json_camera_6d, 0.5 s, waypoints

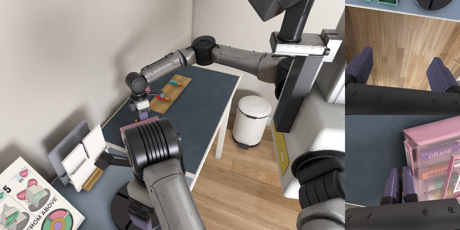R -131 13 1108, 11 84 53, 43 44 -79, 7. L -33 173 503, 0 73 69, 47 -61 64, 94. Base. Camera 834, -1 -73 -68
{"right": {"position": [-0.131, 0.013, 1.108], "rotation": [0.898, -0.311, 0.311, 0.426, 0.443, -0.789], "gripper": 0.007}, "left": {"position": [-0.033, 0.173, 0.503], "rotation": [-0.884, -0.322, 0.338, 0.467, -0.607, 0.643], "gripper": 0.094}, "base": [0.000, 0.000, 0.000]}

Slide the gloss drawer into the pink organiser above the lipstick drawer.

{"right": {"position": [-0.125, 0.019, 1.101], "rotation": [0.898, -0.311, 0.311, 0.427, 0.444, -0.788], "gripper": 0.008}, "left": {"position": [-0.033, 0.173, 0.503], "rotation": [-0.884, -0.322, 0.338, 0.467, -0.607, 0.643], "gripper": 0.094}, "base": [0.000, 0.000, 0.000]}
